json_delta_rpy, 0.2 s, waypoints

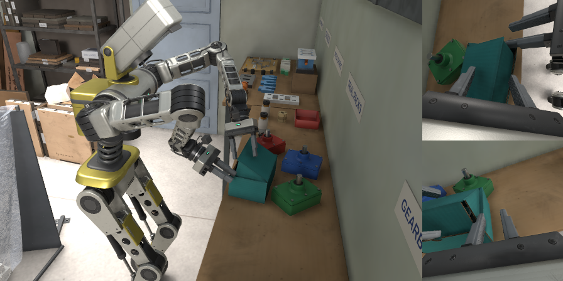R 434 -100 100, 88 -15 -46, -17 -99 -1, 30. L 470 -3 132, 23 -54 -81, -92 15 -37, 66. Base. Camera 529 -995 718, -16 87 -47, 98 19 1

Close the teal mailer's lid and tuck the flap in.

{"right": {"position": {"x": 0.0, "y": -0.3, "z": -3.1}, "rotation": {"roll": -0.3, "pitch": 0.7, "yaw": 0.1}}, "left": {"position": {"x": -4.1, "y": 1.9, "z": -5.2}, "rotation": {"roll": 1.7, "pitch": 9.6, "yaw": 0.6}}}
